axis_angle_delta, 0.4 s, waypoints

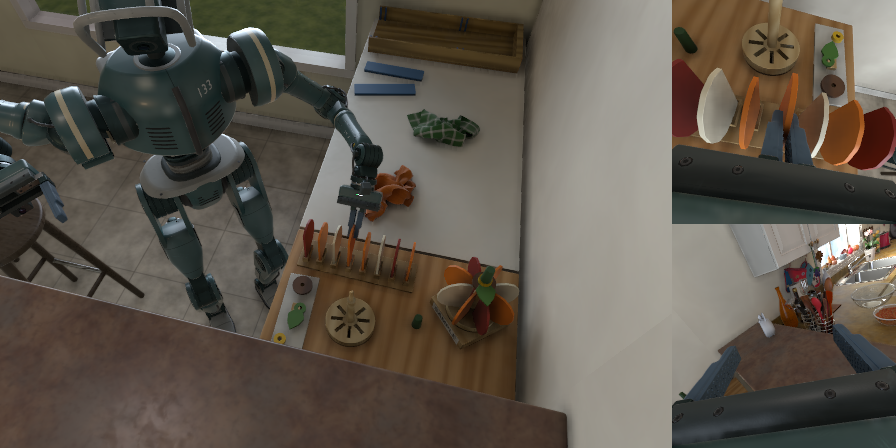R 399 -333 1367, 99 7 -9, 6 -99 -15, 110. L 413 276 926, 48 -51 -71, -73 -69 0, 5. Base. Camera 1001 -129 1967, -50 30 -81, 52 85 0

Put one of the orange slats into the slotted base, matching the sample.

right position: 0.0 0.0 0.0
left position: 1.7 -1.0 7.0; rotation: -0.02 0.01 -1.00 8.6; gripper: 0.0
base: 0.0 0.0 0.0
